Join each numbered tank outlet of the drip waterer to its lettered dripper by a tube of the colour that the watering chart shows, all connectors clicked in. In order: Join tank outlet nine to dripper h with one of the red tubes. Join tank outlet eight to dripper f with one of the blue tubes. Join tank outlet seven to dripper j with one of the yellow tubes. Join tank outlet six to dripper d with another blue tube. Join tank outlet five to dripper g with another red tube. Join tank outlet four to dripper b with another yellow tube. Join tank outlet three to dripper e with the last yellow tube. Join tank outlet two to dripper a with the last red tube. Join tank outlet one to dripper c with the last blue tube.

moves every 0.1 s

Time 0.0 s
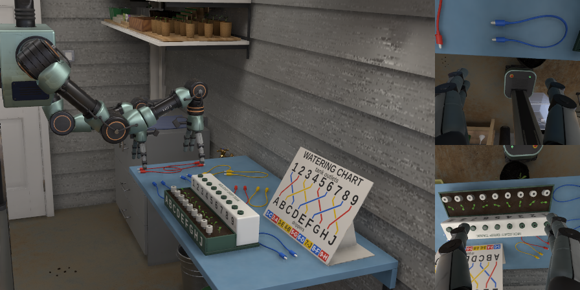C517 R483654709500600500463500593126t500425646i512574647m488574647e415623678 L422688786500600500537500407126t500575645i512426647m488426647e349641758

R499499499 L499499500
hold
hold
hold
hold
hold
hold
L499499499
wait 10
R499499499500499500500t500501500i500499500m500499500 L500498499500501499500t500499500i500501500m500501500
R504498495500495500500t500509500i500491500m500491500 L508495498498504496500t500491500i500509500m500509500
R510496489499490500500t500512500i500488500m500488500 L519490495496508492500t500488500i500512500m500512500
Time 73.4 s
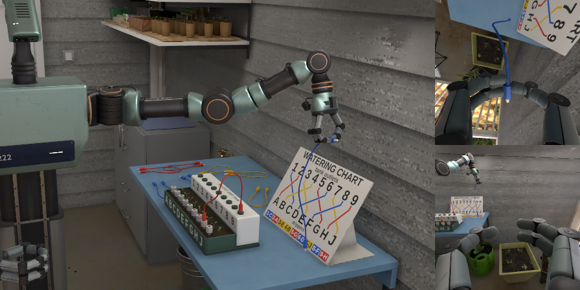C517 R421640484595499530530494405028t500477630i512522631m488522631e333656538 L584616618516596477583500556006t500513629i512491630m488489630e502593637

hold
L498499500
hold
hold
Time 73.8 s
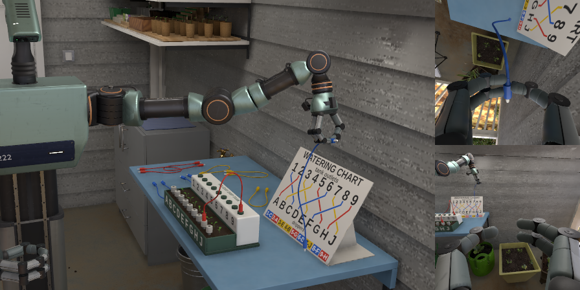C517 R421640484595499530530494405028t500477630i512522631m488522631e333656538 L584616618516596477583500556006t500513629i512491630m488489630e502594637

hold
B496500500
B489500500
B480500500
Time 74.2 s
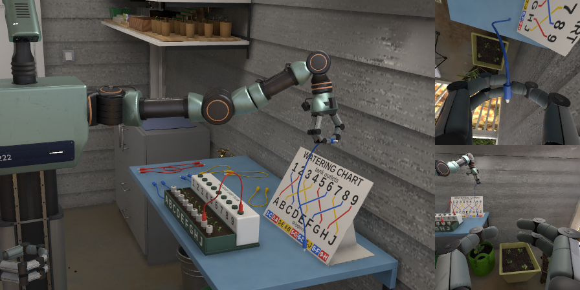C517 R420640485595499530530494405028t500477630i512522631m488522631e332656540 L583616618516596477583500556006t500513629i512491630m488489630e501594639

L495497505499500500500 B472500500
B464500501
B457500501
B450500501
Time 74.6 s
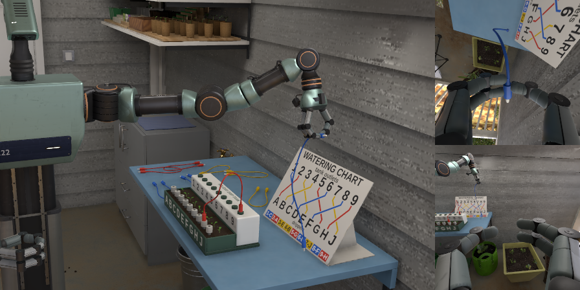C517 R414640498595499530530494405028t500477630i512522631m488522631e326656552 L577616632516596477582500557006t500513629i512491630m488489630e496594652

B445500500
B440500500
B434500500
B431500501
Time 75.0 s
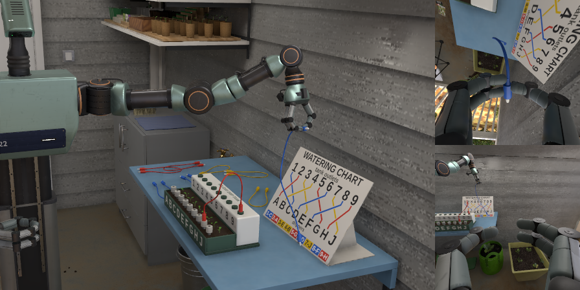C517 R404640520595499530530494405028t500477630i512522631m488522631e316656574 L567616654516596477582500557006t500513628i512491630m488489630e485594674

B428500501
B426500501
B425500501
B425500501
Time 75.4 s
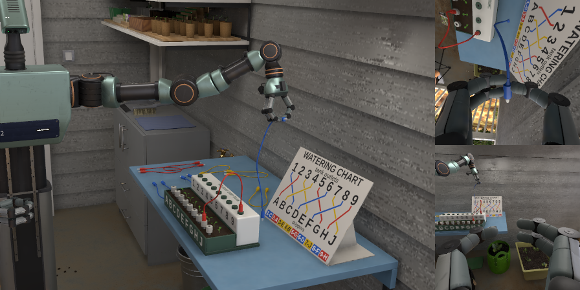C517 R391640548595499531531494405028t500477630i512522631m488522631e303656602 L554616683516596477582500557006t500513628i512491630m488489630e472594702

B426500501
B427500501
B429500500
B434500500
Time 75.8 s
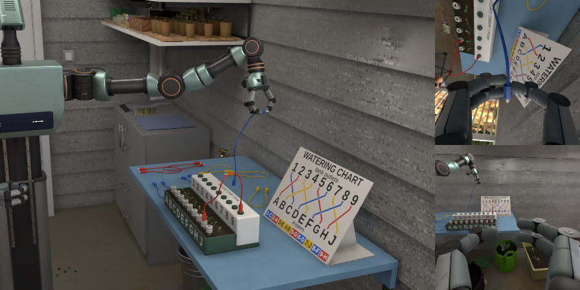C517 R379639575595499531531494405028t500477630i512522631m488522631e291656628 L541616710516596476582500557006t500513628i512491630m488489630e459594729

B436500501
B442500501
B449500501
B454500500
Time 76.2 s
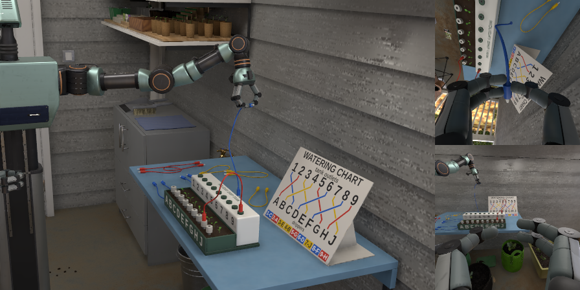C517 R369640598595499531531494405028t500477630i512522631m488522631e281656650 L530616733516596476582500557006t500513628i512491630m488489630e449593751

B463500500
B471500500
B478500501
B486500500
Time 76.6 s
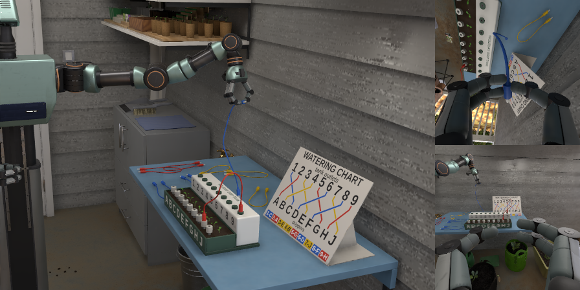C517 R363640609595499531531494405028t500477630i512522631m488522631e275656662 L524616745516596476582500557006t500513628i512491630m488489630e443593763

B494500501
B499504508
B501512522
B501521538
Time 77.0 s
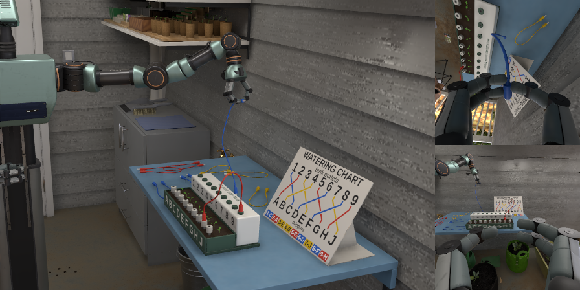C517 R367640612594499534533494406028t500477630i512522631m488522631e278656663 L525615751517596477581500559006t500513628i512491630m488489630e444593769

B501529552
B501536564
B501540571
B501541574
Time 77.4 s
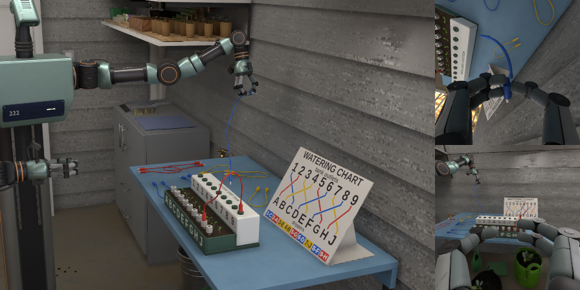C517 R404640632587499549549494413028t500477630i512522631m488522631e306656667 L536616796520596480569500572006t500513628i512491630m488489630e452594799

B500540574
B500537570
B500532560
B501525547
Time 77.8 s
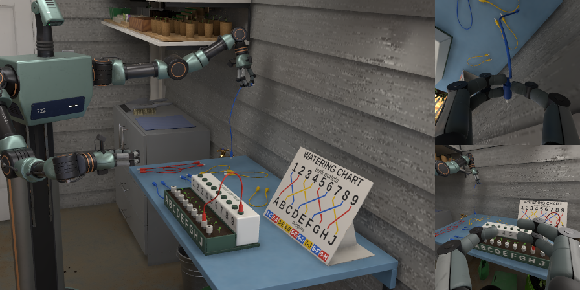C517 R440640662576500565565494424028t500477630i512522631m488522631e337656677 L537616849524596484554501584006t500513628i512491630m488489630e454594835

B501517532
B500508516
hold
hold
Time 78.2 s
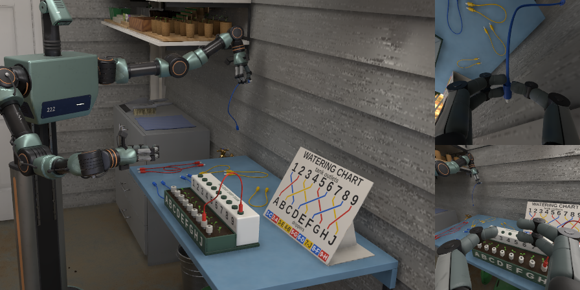C517 R449640672572500570570494428028t500477630i512522631m488522631e346656681 L535616865524596486549501587006t500513628i512491630m488489630e453594846

hold
hold
hold
hold
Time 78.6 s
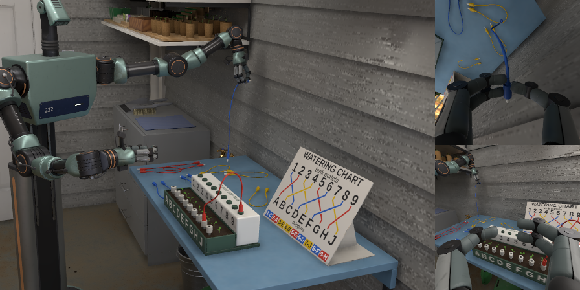C517 R449640672572499570569494428028t500477630i512522631m488522631e346656681 L535616864525596486549500587006t500513628i512491630m488489630e453593845

hold
hold
hold
hold
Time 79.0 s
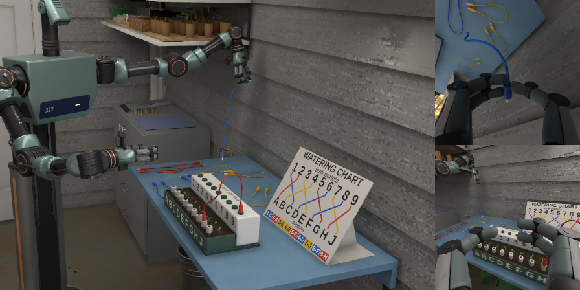C517 R449640672572499570569494428028t500477630i512522631m488522631e346656681 L535616864525596486549500587006t500513628i512491630m488489630e453594845

hold
hold
hold
hold
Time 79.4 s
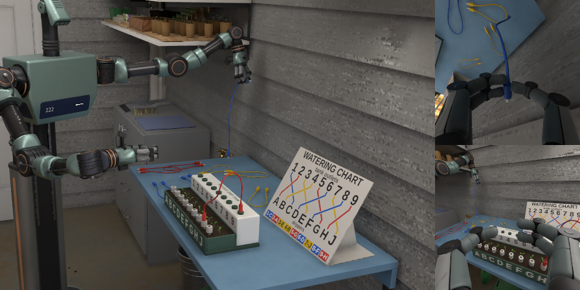C517 R449640672572499570569494428028t500477630i512522631m488522631e346656681 L535616864525596486549500587006t500513628i512491630m488489630e453594845

hold
hold
hold
hold
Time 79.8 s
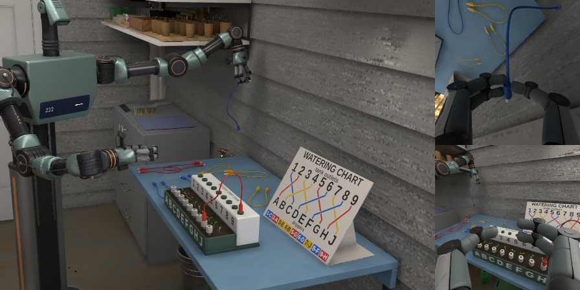C517 R449640672572499570569494428028t500477630i512522631m488522631e346656681 L535616864525596486549500587006t500513628i512491630m488489630e453594845

hold
hold
hold
hold
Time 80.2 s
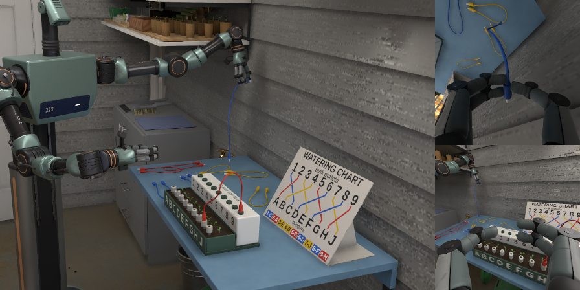C517 R449640672572499570569494428028t500477630i512522631m488522631e346656681 L535616864525596486549500587006t500513628i512491630m488489630e453594845

hold
hold
hold
hold
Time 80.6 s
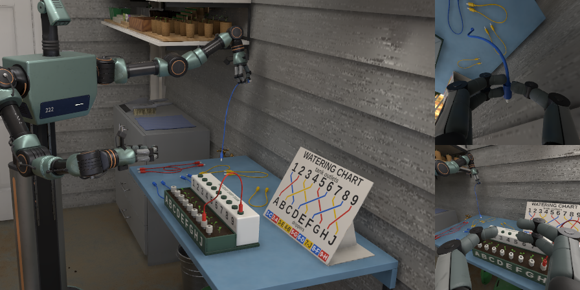C517 R449640672572499570569494428028t500477630i512522631m488522631e346656681 L535616864525596486549500587006t500513628i512491630m488489630e453594845

hold
hold
hold
hold
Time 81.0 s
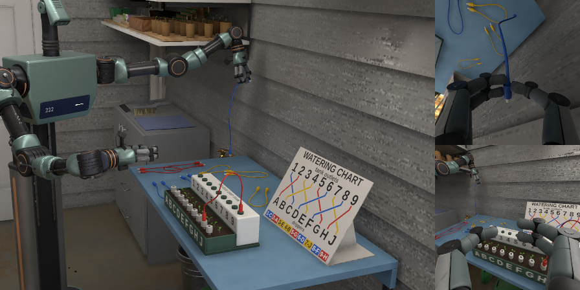C517 R449640672572499570569494428028t500477630i512522631m488522631e346656681 L535616864525596486549500587006t500513628i512491630m488489630e453594845

hold
hold
hold
hold
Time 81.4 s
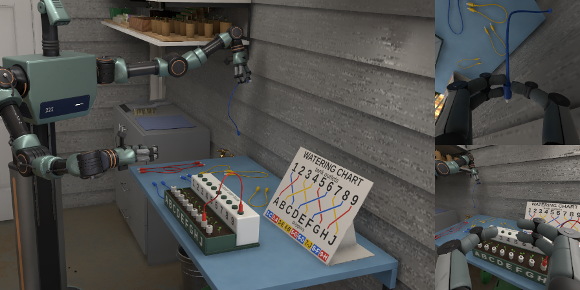C517 R449640672572499570569494428028t500477630i512522631m488522631e346656681 L535616864525596486549500587006t500513628i512491630m488489630e453594845

hold
hold
hold
hold
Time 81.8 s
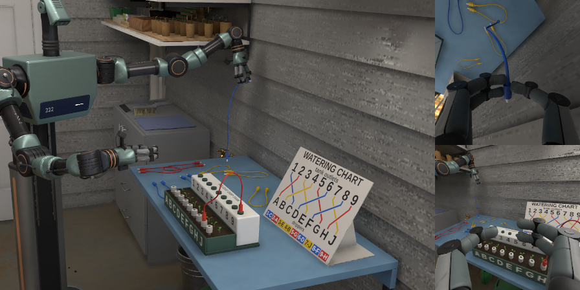C517 R449640672572499570569494428028t500477630i512522631m488522631e346656681 L535616864525596486549500587006t500513628i512491630m488489630e453594845

hold
hold
hold
hold
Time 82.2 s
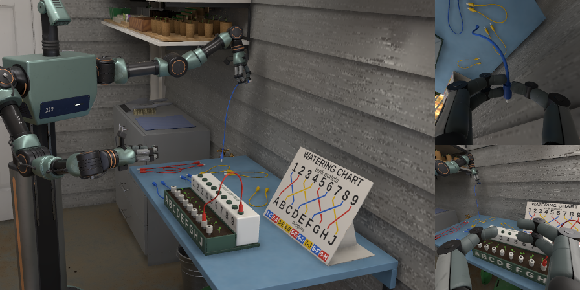C517 R449640672572499570569494428028t500477630i512522631m488522631e346656681 L535616864525596486549500587006t500513628i512491630m488489630e453594845

hold
hold
hold
hold
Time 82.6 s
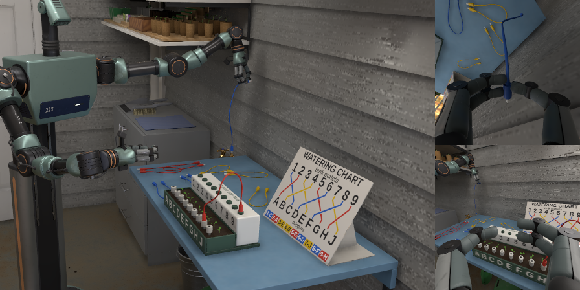C517 R449640672572499570569494428028t500477630i512522631m488522631e346656681 L535616864525596486549500587006t500513628i512491630m488489630e453594845

hold
hold
hold
hold
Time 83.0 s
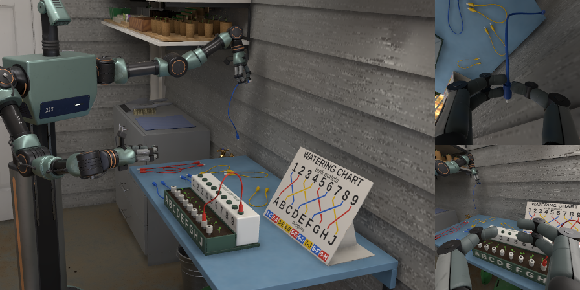C517 R449640672572499570569494428028t500477630i512522631m488522631e346656681 L535616864525596486549500587006t500513628i512491630m488489630e453594845

hold
hold
hold
hold
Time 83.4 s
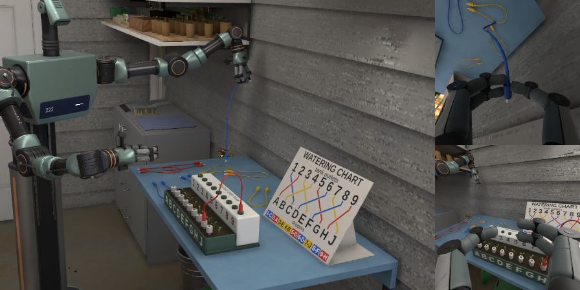C517 R449640672572499570569494428028t500477630i512522631m488522631e346656681 L535616864525596486549500587006t500513628i512491630m488489630e453594845

hold
hold
hold
hold
